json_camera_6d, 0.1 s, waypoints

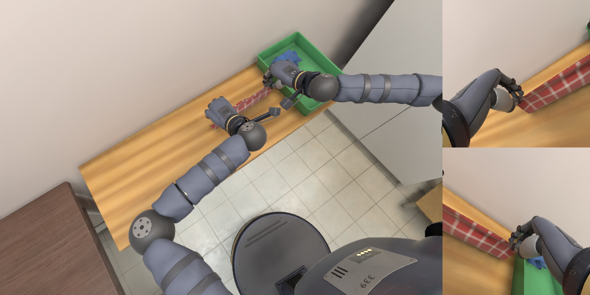R 167 -223 773, -18 7 98, -54 -84 -4, 0, tips 17 42 123, 26 52 125, 4 49 123, -10 43 56, -22 42 51. L -6 -109 733, -18 7 98, 55 84 4, 0, tips 15 -40 123, 25 -51 125, 6 -53 124, -10 -43 56, -22 -42 51. Base. Camera 751, -1 -34 -94
{"right": {"position": [0.167, -0.223, 0.773], "rotation": [-0.820, 0.541, -0.188, -0.544, -0.838, -0.041], "gripper": 0.000, "thumb": [0.017, 0.042, 0.123], "index": [0.026, 0.052, 0.125], "middle": [0.004, 0.049, 0.123], "ring": [-0.010, 0.043, 0.056], "little": [-0.022, 0.042, 0.051]}, "left": {"position": [-0.006, -0.109, 0.733], "rotation": [0.817, -0.544, 0.190, 0.547, 0.836, 0.044], "gripper": 0.000, "thumb": [0.015, -0.040, 0.123], "index": [0.025, -0.051, 0.125], "middle": [0.006, -0.053, 0.124], "ring": [-0.010, -0.043, 0.056], "little": [-0.022, -0.042, 0.051]}, "base": [0.000, 0.000, 0.000]}

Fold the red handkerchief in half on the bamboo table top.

{"right": {"position": [0.204, -0.159, 0.799], "rotation": [-0.820, 0.540, -0.191, -0.501, -0.838, -0.217], "gripper": 0.000, "thumb": [0.018, 0.065, 0.112], "index": [0.021, 0.039, 0.119], "middle": [0.005, 0.041, 0.118], "ring": [-0.010, 0.042, 0.056], "little": [-0.021, 0.042, 0.051]}, "left": {"position": [0.031, -0.045, 0.758], "rotation": [0.817, -0.544, 0.193, 0.503, 0.835, 0.222], "gripper": 0.000, "thumb": [0.019, -0.065, 0.111], "index": [0.021, -0.039, 0.119], "middle": [0.005, -0.043, 0.119], "ring": [-0.010, -0.043, 0.056], "little": [-0.021, -0.042, 0.051]}, "base": [0.000, 0.000, -0.001]}
